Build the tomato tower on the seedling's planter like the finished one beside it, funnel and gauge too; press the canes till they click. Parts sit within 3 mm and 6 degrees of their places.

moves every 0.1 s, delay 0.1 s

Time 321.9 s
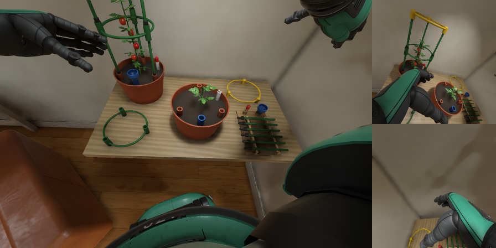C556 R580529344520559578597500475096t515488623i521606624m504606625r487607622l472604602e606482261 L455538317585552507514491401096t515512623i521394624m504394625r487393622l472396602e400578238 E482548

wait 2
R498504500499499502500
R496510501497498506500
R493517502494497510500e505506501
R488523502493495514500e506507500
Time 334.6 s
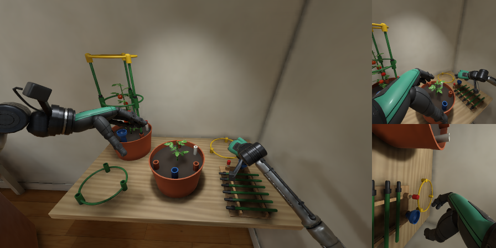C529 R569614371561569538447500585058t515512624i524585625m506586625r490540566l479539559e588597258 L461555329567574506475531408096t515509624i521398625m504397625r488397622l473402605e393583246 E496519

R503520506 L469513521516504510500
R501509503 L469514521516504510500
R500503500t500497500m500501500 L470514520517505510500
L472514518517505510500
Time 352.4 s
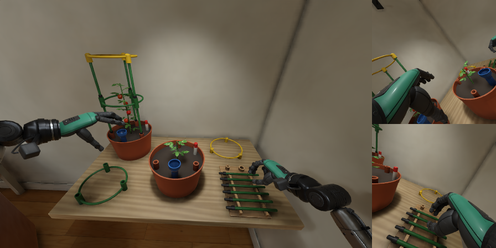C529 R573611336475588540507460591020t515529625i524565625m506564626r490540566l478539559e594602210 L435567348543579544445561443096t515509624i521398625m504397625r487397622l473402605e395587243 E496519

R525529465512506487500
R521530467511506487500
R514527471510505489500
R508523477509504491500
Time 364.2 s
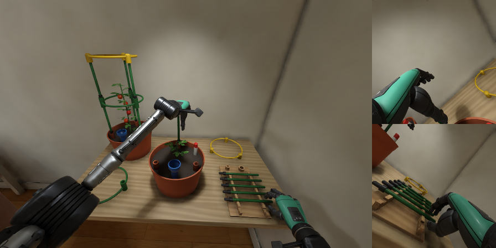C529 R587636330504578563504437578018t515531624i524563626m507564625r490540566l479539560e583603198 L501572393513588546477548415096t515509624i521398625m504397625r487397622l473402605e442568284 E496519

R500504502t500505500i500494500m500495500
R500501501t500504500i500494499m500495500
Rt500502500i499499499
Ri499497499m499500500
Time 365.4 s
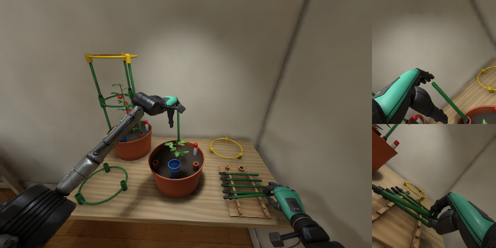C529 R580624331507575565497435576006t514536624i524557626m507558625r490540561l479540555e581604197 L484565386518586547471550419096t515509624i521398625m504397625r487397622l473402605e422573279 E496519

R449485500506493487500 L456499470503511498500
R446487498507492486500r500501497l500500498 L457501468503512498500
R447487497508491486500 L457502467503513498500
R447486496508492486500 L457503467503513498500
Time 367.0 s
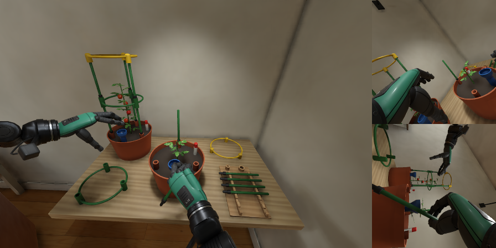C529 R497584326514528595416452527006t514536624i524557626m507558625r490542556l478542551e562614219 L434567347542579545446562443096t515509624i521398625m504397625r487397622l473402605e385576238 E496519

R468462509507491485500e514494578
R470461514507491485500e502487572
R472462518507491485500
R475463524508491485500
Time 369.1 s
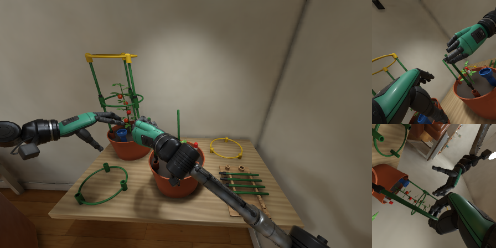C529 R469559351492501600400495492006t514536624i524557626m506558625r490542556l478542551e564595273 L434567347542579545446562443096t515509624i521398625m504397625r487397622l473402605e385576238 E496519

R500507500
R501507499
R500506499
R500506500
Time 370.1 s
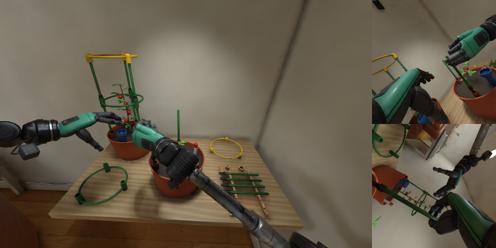C529 R469561351492500600401494492006t513536624i523557626m506558625r490543556l478542551e564596272 L434567347542579545446562443096t515509624i521398625m504397625r487397622l473402605e385576238 E496519

R500491500
R500490500
R500493499
hold
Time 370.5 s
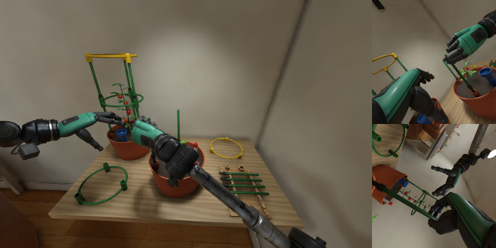C529 R469557351492501600400494492006t515536624i524557626m506558625r490543556l478542551e564595274 L434567347542579545446562443096t515509624i521398625m504397625r487397622l473402605e385576238 E496519

hold
hold
hold
R504503501
R506506502
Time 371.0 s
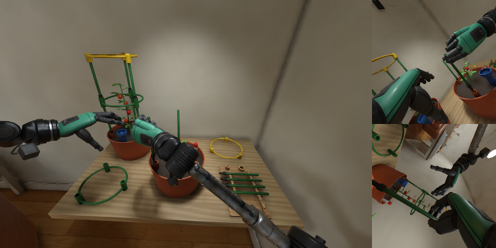C529 R470558351492501600400494492006t515536624i524557626m506558625r490543556l478542551e565595273 L434567347542579545446562443096t515509624i521398625m504397625r487397622l473402605e385576238 E496519

R505507502
R502507501
R500507500
R500506499
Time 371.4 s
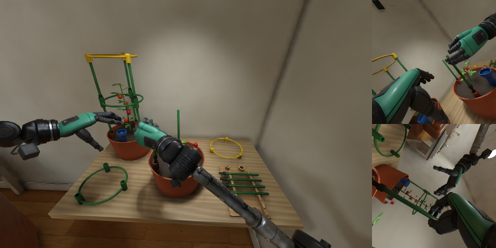C529 R471561352492501600400494492006t515536624i524557626m506558625r490543556l478542551e566596272 L434567347542579545446562443096t515509624i521398625m504397625r487397622l473402605e385576238 E496519

R500503499
hold
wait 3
R500503500
R500507500t502510497i499494498m500496498
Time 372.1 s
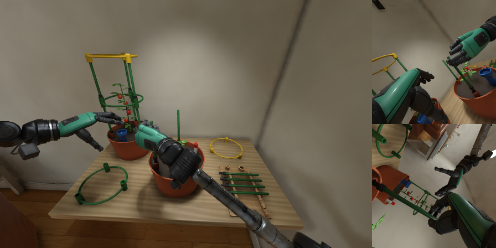C529 R471562352492501600400494492006t515536624i524557626m506558625r490543556l478542551e566597271 L434567347542579545446562443096t515509624i521398625m504397625r487397622l473402605e385576238 E496519

R500508500t501503499i500498499m500499499
R500507500t500499500i500501500m500501500
R500504500t500499500i500501500m500501500
R501502498t500498500i500502500m500502500 L501499500
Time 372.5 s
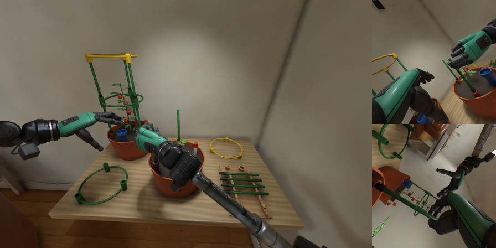C529 R471565352492501600400494492009t514535624i524558626m506559625r490543556l478542551e566598270 L434567347542579545446562443096t515509624i521398625m504397625r487397622l473402605e385576238 E496519

R501500491t500498500i500502500m500503500 L507500501
R502500484t500494500i499507500m500506500r500499501l500499501 L515500502499498501500
R504501476500501501500t501494500i500508500m500506500r500498504l500500503 L528500504498495502500
R509502472499501502500t501499500i500503499m500501500r500499504l500499504 L539500506497492502500
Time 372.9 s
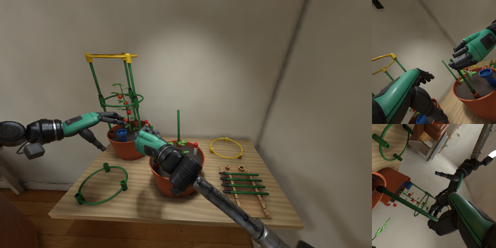C529 R471566347492501600400494492017t514531624i523562626m506563625r490542557l478542551e567600266 L439567348541580545447560441096t515509624i521398625m504397625r487397622l473402605e385575240 E496519

R519507475497503506500t501500500i500501499m500500501r500499507l501498506 L548501508496488503500
R529514481495506510500i500499500m500499500 L553499509495485503500
R537520486493508513500r500499505l500499502 L554498510495484503500
R542522491493509515500r500500502l500500502 L553499510495485503500
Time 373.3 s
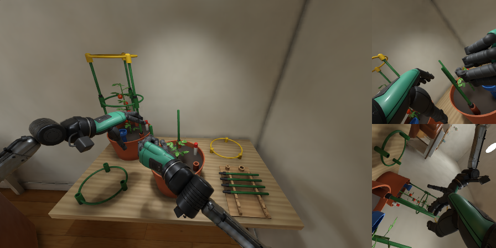C529 R481570337498506600401483499020t515530624i524565625m506564625r490541564l478540558e572608250 L459568352529584545456554428096t515509624i521398625m504397625r487397622l473402605e392577252 E496519

R545524495492509515500r500500502 L548503509496487503500
R545525498492509515500r500500501 L540508507497490502500
R545524500492509516500e499506448 L525514504498494502500
R545525501492510516500l501499501e495503451 L512519502499497501500
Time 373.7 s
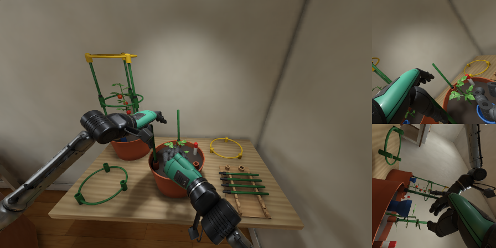C529 R501581335507519598409462514019t515530624i524564626m506564625r490540566l478540559e575611227 L478570355518588544468548418096t515509624i521398625m504397625r487397622l473402605e406581264 E496519

R546525501492510515500e496500457 L504522501
R547525502492509515500 L501522500
R548526503492509516500 L500519500
R548526503492510516500 L500517499
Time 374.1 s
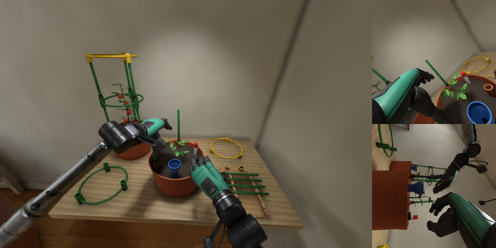C529 R521593335514533593422445531019t515530624i524564626m506564625r490540566l479539560e576610212 L479577356517588545469548418096t515509624i521398625m504397625r487397622l473402605e407584262 E496519

R548526504492510515500 L500518501
R548526504491510515500 L499517503
R549526503491509515500 L500511501
R550524501492509515500 L500505501
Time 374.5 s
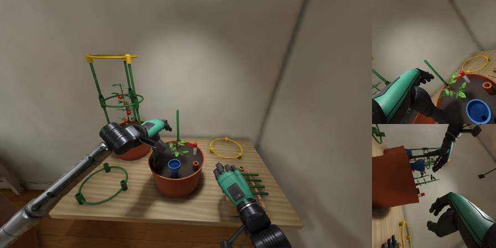C529 R542604336516548586442434548019t515530624i524564626m506564625r490540566l479539560e576608203 L479578356515588544468547418096t515509624i521398625m504397625r487397622l473402605e407584263 E496519

R550523500492510515500 L501495502
R549523499492510515500 L500486501
R547522497492509515500 L500483500
R546521496492509515500 L500487499
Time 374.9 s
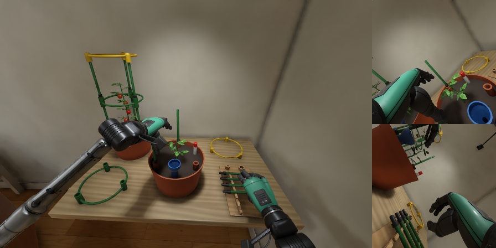C529 R564615334515561578466430562019t515530624i524564626m506564625r490540566l479539560e580605198 L479574356516589543469546417096t515509624i521398625m504397625r487397622l473402605e408582264 E496519

R543520496492509515500 L500494499
R538520497492509515500 L500498500
R531519499492508514500
R523517501493507512500
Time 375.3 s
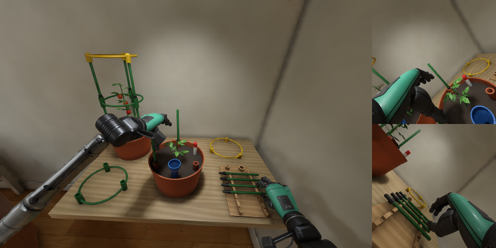C529 R582624333508573568491433573019t515530624i524564626m506564625r490540566l479539560e584603198 L479572356517588544469547417096t515509624i521398625m504397625r487397622l473402605e408582264 E496519

R515512501495506508500
R508507501497504505500
R503503500
hold
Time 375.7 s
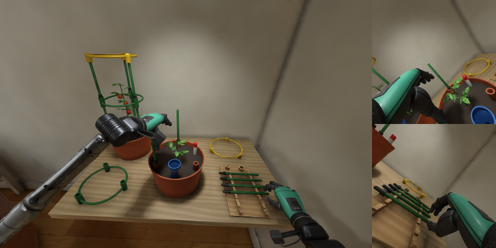C529 R587629333504578563504437578019t515530624i524564626m506564625r490540566l479539560e584604200 L479572356517588544469547417096t515509624i521398625m504397625r487397622l473402605e408582264 E496519

hold
hold
hold
R499504504
R500509508
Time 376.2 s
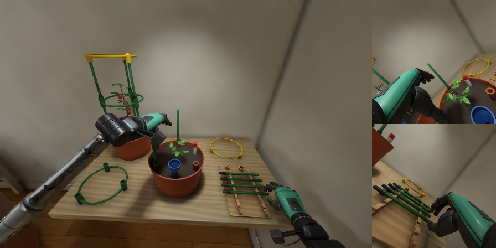C529 R587630334504578563503437578019t515530624i524564626m506564625r490540566l479539560e584604200 L479572356517588544469547417096t515509624i521398625m504397625r487397622l473402605e408582264 E496519

R500514511500499500500
R501516513t500503500i500496500m500498500
R501513511t500505500i500494500m500496500
R500508507i500494500m500496500
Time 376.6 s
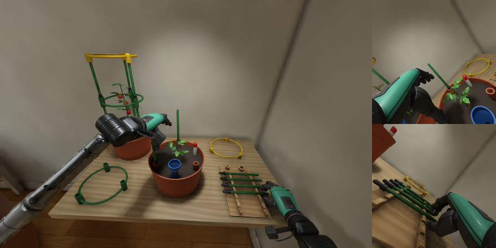C529 R587636339504578563503437578015t515532624i524561626m506563625r490540566l479539560e584606206 L479572356517588544469547417096t515509624i521398625m504397625r487397622l473402605e408582264 E496519

R500503503t500505500i500494500m500496500
Rt500504500i500494499m500496500
Rt500499500i500499499m500496500
Rm500495500
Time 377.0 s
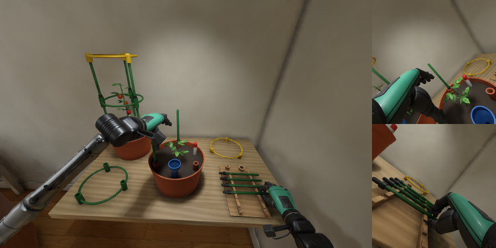C529 R588637340504578563503437578008t515535625i524558626m506558625r490540566l479539560e584606207 L479572356517588544469547417096t515509624i521398625m504397625r487397622l473402605e408582264 E496519

R500500500t500505498i499495499m500499499l500500499 L499500500
R500493500t501511497i499493498m500498498r500500497l500500498 L493498499
R500484500t501515495i498491497m500496497l501500497 L485495498501502500500
R498473500500500498500i498492498r500500497 L473492497502505499500
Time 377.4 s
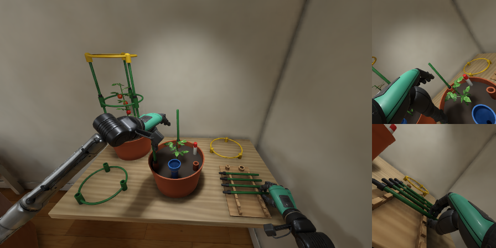C529 R587634339504578563503437578006t515536624i524556625m506558625r490540564l479539558e585606206 L476571355517588544468547418096t515509624i521398625m504397625r487397622l473402605e405581263 E496519

R496466501501499496500t502513496r500500497l501501497 L462491495503508498500
R490462503503497492500r500500497 L453492492504512497500
R485461506504496487500i499492497l500500498 L449494490505515497500
R482462508504495484500i499493497r500500497l500500498 L447496489506516496500
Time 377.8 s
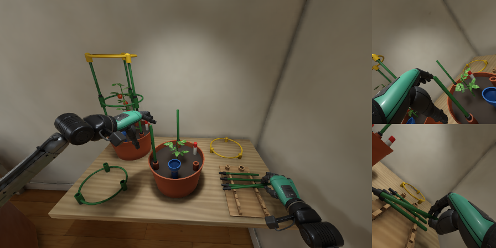C529 R584618341511575566492435575006t515536624i524556626m506558625r490540561l479540555e586606207 L458568352528585545457553427096t515509624i521398625m504397625r487397622l473402605e390576250 E496519

R481463509504495483500 L448497490506516496500
R481464509505495483500r500501497l500501498 L453498491505513497500
R480464510505494483500 L461499492503509497500
R479464510505494482500 L473500494502506498500
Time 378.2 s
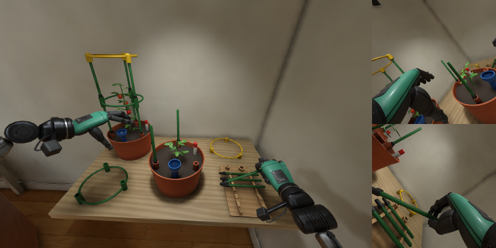C529 R576602345524566572469435570006t515536624i524556626m506558625r490541558l479540553e588606214 L438567348541579545447561441096t515509624i521398625m504397625r487397622l473402605e383572238 E496519

R478464510505494482500r500501498l500501498 L484500497
R477463510505494483500 L493500499500501500500
R476462509504494483500
R474463508504495483500t503513496r499502499l500501500
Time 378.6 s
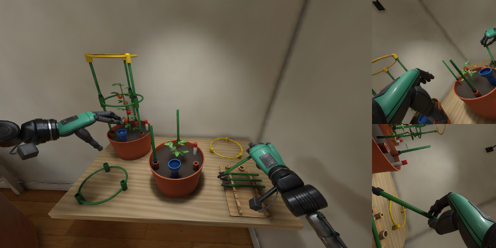C529 R567587349533554577450441563006t515536624i524556626m506558625r490541556l478541551e592605221 L434567347542578545446562443096t515509624i521398625m504397625r487397622l473402605e383573237 E496519

R472464507505495483500
R470465506505494483500
R468466505505494483500
R466469504505494483500
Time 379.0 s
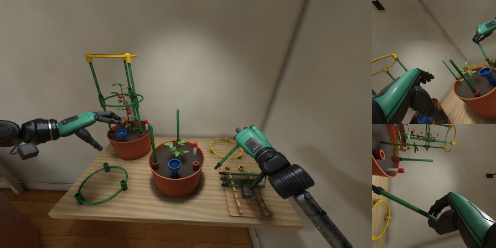C529 R553569353539537584429454553006t515536624i524556626m506558625r490543556l478542551e596600239 L434567347542579545446562443096t515509624i521398625m504397625r487397622l473402605e383573237 E496519

R464472502505494482500
R462476500504494482500
R461479498504494483500
R460483497505494483500
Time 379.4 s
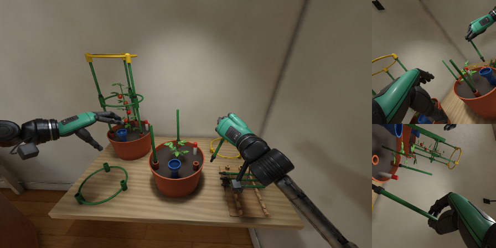C529 R537558353540521589415472545006t515536624i524556626m506558625r490543556l478542551e594596254 L434567347542579545446562443096t515509624i521398625m504397625r487397622l473402605e383573237 E496519

R459487496505494483500
R458492494504494483500
R460497493504494484500
R467502493504495488500
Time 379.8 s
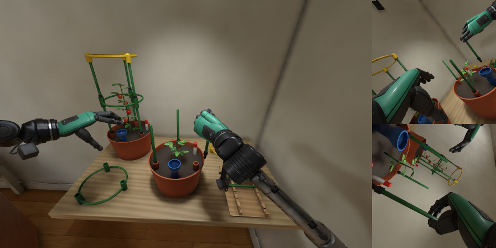C529 R519554351536504593407493536006t515536624i524556626m506558625r490543556l478542551e588594264 L434567347542579545446562443096t515509624i521398625m504397625r487397622l473402605e383573237 E496519

R476506495502497492500 L500500499
R488508497501498495500
R496509499
R500507500
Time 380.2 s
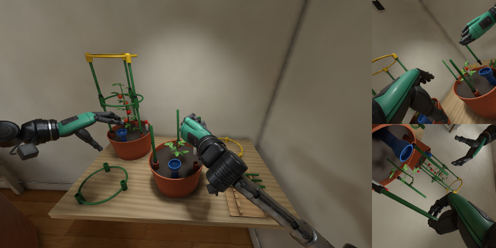C529 R512557350533499594406500533006t515536624i524556626m506558625r490543556l478542551e585594265 L434567347542579545446562443096t515509624i521398625m504397625r487397622l473402605e383573237 E496519

hold
hold
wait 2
R499500499499500502500
R497501499499500503500
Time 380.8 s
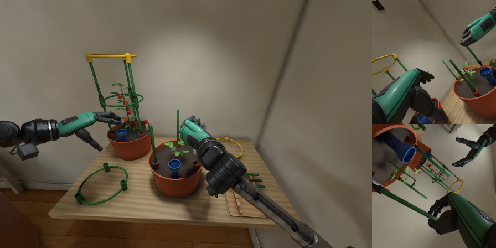C529 R512557350533499594406500533006t515536624i524556626m506558625r490543556l478542551e585595265 L434567347542579545446562443096t515509624i521398625m504397625r487397622l473402605e383573237 E496519

R496501499499500503500
R497501499499500503500
R499504499
R500507500
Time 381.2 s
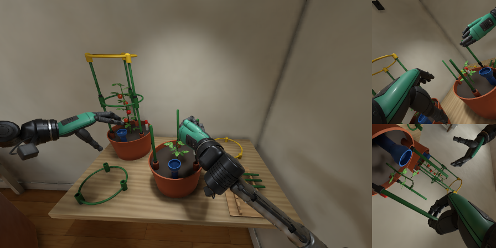C529 R511558350533503594406496533006t515536624i524556626m506558625r490543556l478542551e584596264 L434567347542579545446562443096t515509624i521398625m504397625r487397622l473402605e383573237 E496519

R500508500
R500506500
R500504500
hold
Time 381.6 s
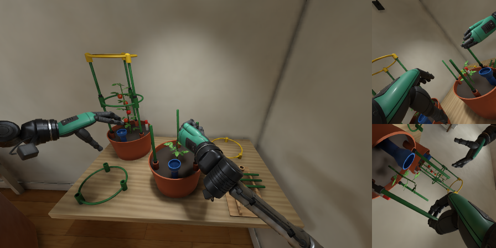C529 R511561350533503594406496533006t515536624i524556626m506558625r490543556l478542551e584597262 L434567347542579545446562443096t515509624i521398625m504397625r487397622l473402605e383573237 E496519

hold
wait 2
R500503499
R500506499t503510497i499494498
R500507500t501503499i500498499m500499499
